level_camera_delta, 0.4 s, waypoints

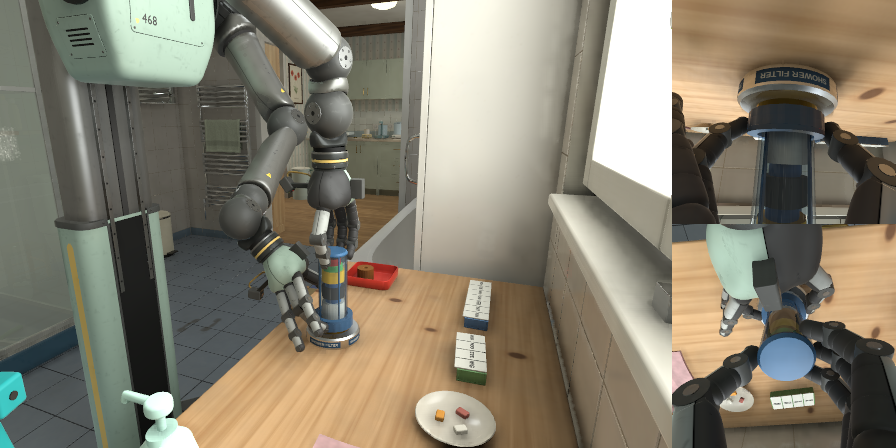R -8 227 662, 2 100 1, 37 -1 93, 44, tips 0 -29 143, 23 22 145, 0 33 146, -23 23 145. L -16 341 663, 68 71 -21, 31 -1 95, 64, tips 0 44 145, 23 -92 138, 0 -38 146, -23 -92 138. Base. Camera 385, 0 25 97, 100 0 0

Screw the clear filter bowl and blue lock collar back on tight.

R498510501499500501485t500536484i500485496m500474493r500484495 L507500502500591500485t500481497i500511506m500524495r500507505 B500500500
